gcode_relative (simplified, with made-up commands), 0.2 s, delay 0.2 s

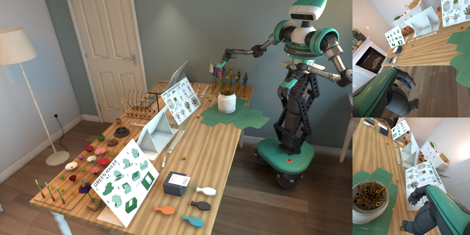R 542 -344 282, 3 0 -100, 98 20 3, 48, tips 15 16 125, 24 79 125, 7 78 126, -10 40 66, -21 39 60. L 419 319 326, 0 0 -100, -100 0 0, 28, tips 15 -25 124, 24 -68 126, 6 -69 125, -10 -40 66, -21 -39 60. Base. Camera 1609 1595 1152, -26 -83 -50, -93 35 -9

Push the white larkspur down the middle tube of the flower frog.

T1 G91 G1 X-4.6 Y-45.6 Z16.5 A0.0 B0.7 C-2.2 S49.4
